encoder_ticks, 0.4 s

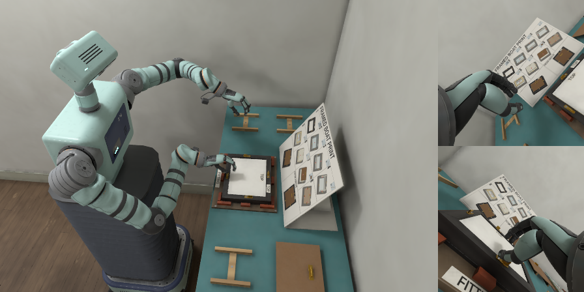R joints 42 6 -65 97 -4 -104 109, 476 73 60, 61 0 -79, 79 0 61, 25, tips 13 19 104, 20 57 105, 6 56 106. L joints 42 68 -25 127 65 -83 75, 512 243 222, 33 -5 -94, -93 13 -34, 21, tips 13 -22 104, 20 -56 106, 6 -56 105. Torso joints 282. Base. Camera 573 -752 1017, -12 70 -70, 99 12 -4
2531,2117,1305,3147,1997,867,3289,25,13,19,104,20,57,105,6,56,106,2526,2827,1762,3490,2790,1104,2907,21,13,-22,104,20,-56,106,6,-56,105,282,0,0,2048

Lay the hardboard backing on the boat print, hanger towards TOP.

2546,2126,1377,3257,2139,808,3189,21,13,22,105,20,56,105,6,56,106,2526,2827,1762,3489,2790,1104,2907,21,13,-22,104,20,-56,106,6,-56,105,282,0,0,2048
